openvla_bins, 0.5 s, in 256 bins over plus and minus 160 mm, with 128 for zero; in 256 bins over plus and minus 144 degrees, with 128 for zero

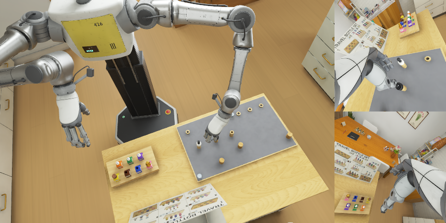R -279 55 833, 13 50 86, 5 86 -50, 104, tips 9 -10 133, 25 112 135, 7 113 135, -11 113 131. L 228 116 1216, 12 50 86, 65 -69 31, 35, tips 14 -25 134, 25 -76 136, 6 -76 135, -11 -43 71. Base. Camera 1253, -13 -50 -86

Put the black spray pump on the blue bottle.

128 128 128 128 128 128 255 128 128 128 128 128 128 128 128 128 128 128 128 148 140 161 128 127 126 86 128 128 128 128 128 128 128 128 128 128 128 128 128 128 128
